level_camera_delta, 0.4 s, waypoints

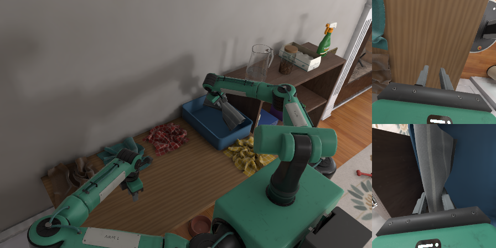R 242 1019 1344, 41 85 33, -68 52 -51, 36. L -173 1027 725, 0 100 0, 56 0 -83, 30. Base. Camera 1158, 3 66 75, 100 -4 0

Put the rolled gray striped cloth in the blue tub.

R506542506504500496495 L500500500500500500500 B500500500
